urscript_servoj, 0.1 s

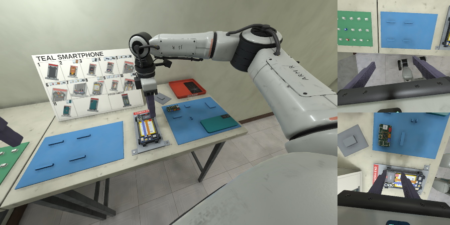R joints 107 29 -102 82 -74 89 -28, 521 -155 71, -1 0 -100, -98 19 1, 48. L joints -34 136 55 100 127 -92 44, 419 249 208, 0 0 -100, 0 -100 0, 128. Torso joints 290. Head -28 42. Camera 144 -40 406, 65 -35 -67, -48 -88 0
servoj([1.8696, 0.5090, -1.7867, 1.4306, -1.2980, 1.5515, -0.4909]) # right
rq_move(159) # right
servoj([-0.5990, 2.3736, 0.9546, 1.7369, 2.2247, -1.6128, 0.7692]) # left
rq_move(0) # left
set_torso([0.290])
set_head([-0.4971, 0.7334])

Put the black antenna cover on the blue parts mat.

servoj([1.8377, 0.4445, -1.7860, 1.3657, -1.3145, 1.5246, -0.4922]) # right
rq_move(158) # right
servoj([-0.5993, 2.3742, 0.9552, 1.7363, 2.2261, -1.6129, 0.7695]) # left
